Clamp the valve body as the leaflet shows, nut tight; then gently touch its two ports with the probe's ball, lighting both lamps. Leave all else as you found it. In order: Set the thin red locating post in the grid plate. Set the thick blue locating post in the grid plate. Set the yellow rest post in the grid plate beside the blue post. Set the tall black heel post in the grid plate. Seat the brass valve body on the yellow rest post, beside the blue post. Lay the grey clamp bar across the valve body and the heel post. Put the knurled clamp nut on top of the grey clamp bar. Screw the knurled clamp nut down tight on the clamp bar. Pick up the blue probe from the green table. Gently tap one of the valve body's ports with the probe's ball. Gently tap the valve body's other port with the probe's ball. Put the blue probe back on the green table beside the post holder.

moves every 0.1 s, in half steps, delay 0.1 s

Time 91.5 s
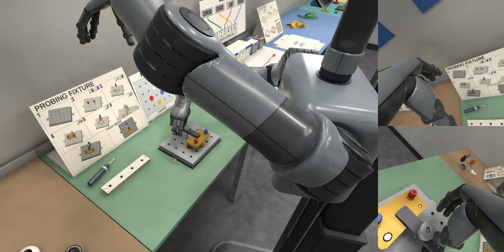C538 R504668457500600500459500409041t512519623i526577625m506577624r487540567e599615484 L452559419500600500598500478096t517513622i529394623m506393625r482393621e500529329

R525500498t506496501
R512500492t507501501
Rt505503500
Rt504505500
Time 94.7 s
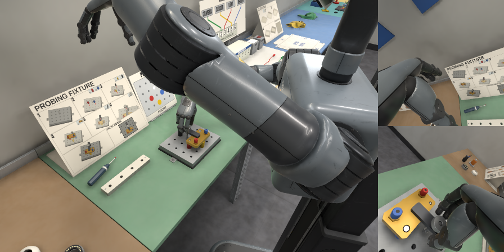C538 R510669460500600500459500409040t517512624i525568625m506569624r487540567e605613484 L452559419500600500598500478096t517513622i529394623m506393625r482393621e500529329

Ri499494500m500495500
Ri499494500m500495500
Ri500499500m500495500
Rm500495500
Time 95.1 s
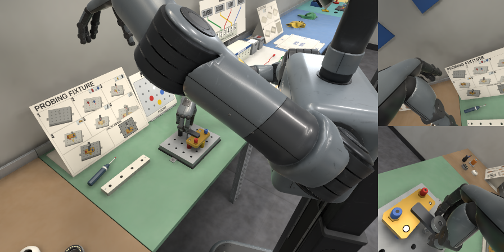C538 R509669460500600500459500409034t517512624i525562626m506563625r487540567e604613484 L452559419500600500598500478096t517513622i529394623m506393625r482393621e500529329

Rt500504500i500498499m500499500
Rt500511499i499492498m500497498r500500499
Rt501520497i499488496m500493496r500500497
R501500502500508500500t502527493i499484494m500488494
R499500503500522500500t502524493i499484494m500488494r500500497
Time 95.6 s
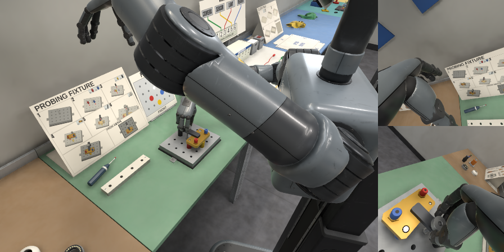C538 R509669460500600500459500409025t517519623i525561625m506561624r487540566e604613484 L452559419500600500598500478096t517513622i529394623m506393625r482393621e500529329

R499498503500542500500t502526493i498481494m500486494r500500497
R501498502501558502500r500500497e548510479
R501498502501566502500t503525493r500500497
R502500503500570500500r500500497
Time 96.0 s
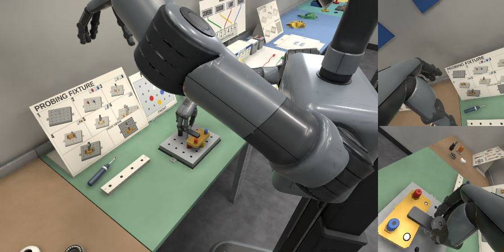C538 R509669460500600500435500424021t516522623i525560625m506560624r487540562e611614482 L452559419500600500598500478096t517513622i529394623m506393625r482393621e500530329

R502500503500572500500
R502500503500572500500t506526493r500501498e539540446
R504500502500570500500
R504500502502572499500
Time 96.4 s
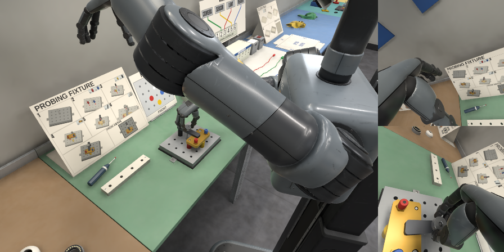C538 R509669460500600499406500466021t514522623i525559626m506560624r487541559e620619473 L452559419500600500598500478096t517513622i529394623m506393625r482393621e500530329

R506500501502572499500t508526493m500485493r500501499
R506500501502572499500
R506502506502562499500
R506502506502544499500t505524492i499484493m500481491r500501499
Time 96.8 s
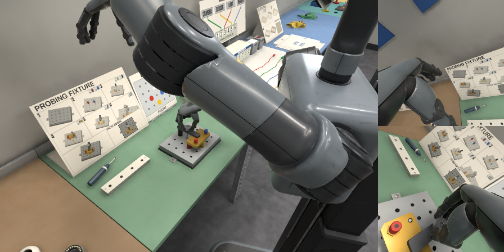C538 R508668460500600499401500510020t516523623i524558625m506562625r487542557e622631458 L451559419500600500598500478096t517513622i529394623m506393625r482393621e500529329

R510502508502530499500
R511502510500526500500t501521493i499487494 L506498506
R513500509501526497500
R512500507501526497500
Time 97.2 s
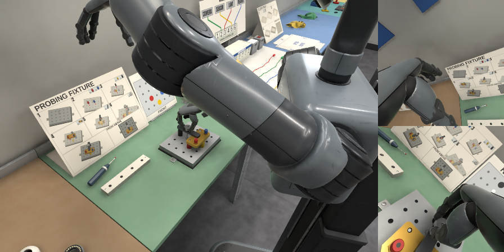C538 R508669460499600499409499541017t519525623i524555624m506563625r486543556e620636450 L451560418500600500598500478096t517513622i529394623m506393625r482393621e500529329

R512502507501536497500
R513502509501554497500t499518494m500479489
R515502509501568497500
R517502508501574497500t498517495i499491496m500478489
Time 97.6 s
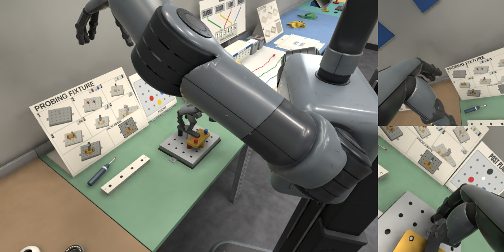C538 R507669460499600499423500564013t520529622i524553623m506563626r486543556e615641443 L451560418500600500598500478096t517513622i529394623m506393625r482393621e500529329

R519500507501558497500t500519494i499491496m500482492
R520500506501530497500
R507498500500490500500 B500500500
hold
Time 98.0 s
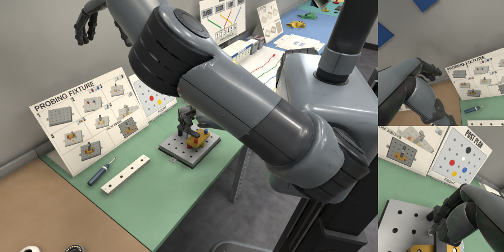C538 R506668460499600500451500587008t520532621i524548622m506565626r486543556e607646434 L450560419500600500598500478096t517513622i529394623m506393625r482393621e500529329

R511498502t500519493i499492498m500477491
R509498503500502500500
Rt499519493i499491497m500476490 L501498497
R503500498500500500500t499521492i499490496m500476490 B500500500
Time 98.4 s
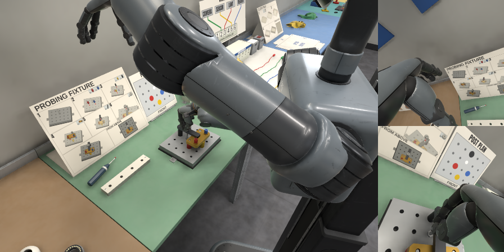C538 R506668460498600500445499584004t521533622i523545622m506563627r486543556e608645435 L451560419500600500598500478096t517513622i529394623m506393625r482393621e500529329

hold
Rt499521492i499489495m500477489
Rt500521492i499488495m500477489
R509500496
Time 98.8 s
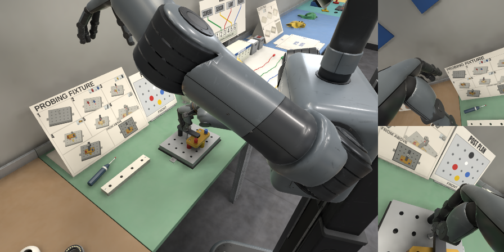C538 R505668460497600500445498584002t520534622i523545623m506560627r486543556e607645436 L452559419500600500598500478096t517513622i529394623m506393625r482393621e500529329

Rt499519494i499491496m500480491r500500501 L505498497
Rt498507498i501506501m500493495r500498504
Rt497490501i502522503m500510498r500497507
Rt496482501i503530502m500515497r500499506
